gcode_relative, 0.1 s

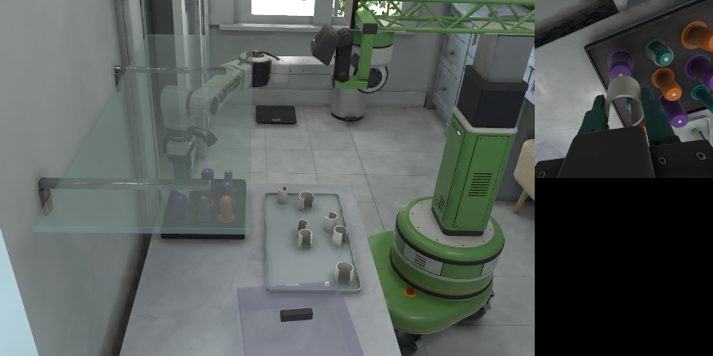R 875 381 173, -1 1 -100, -16 -99 0, 42. Base. Camera 678 1599 929, -2 -85 -53, -100 1 3

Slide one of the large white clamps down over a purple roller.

G91 G1 X2.2 Y0.0 Z-4.2 A0.0 B0.0 C0.0 S33.2
